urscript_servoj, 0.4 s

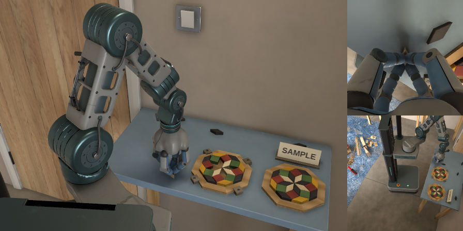R joints -39 80 19 134 0 26 67, 399 -81 828, 0 0 -100, -32 -95 0, 6, tips 0 -12 157, 12 0 157, 0 13 156, -13 0 156. Torso joints 583. Base. Camera -432 -164 1626, 81 7 -58, 8 -100 -1
servoj([-0.6792, 1.4049, 0.3388, 2.3462, -0.0017, 0.4543, 1.1691])
rq_move(245)
set_thumb([0.000, -0.012, 0.157])
set_index([0.012, 0.000, 0.157])
set_middle([0.000, 0.013, 0.156])
set_ring([-0.013, 0.000, 0.156])
set_torso([0.583])
set_base([0.000, 0.000, 0.0000])

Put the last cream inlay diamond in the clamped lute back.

servoj([-0.6384, 1.3945, 0.2609, 2.3087, -0.0026, 0.5692, 1.0752])
rq_move(255)
set_thumb([0.000, -0.005, 0.154])
set_index([0.000, 0.000, 0.150])
set_middle([0.000, 0.001, 0.150])
set_ring([-0.002, 0.000, 0.150])
set_base([0.000, 0.000, -0.0003])
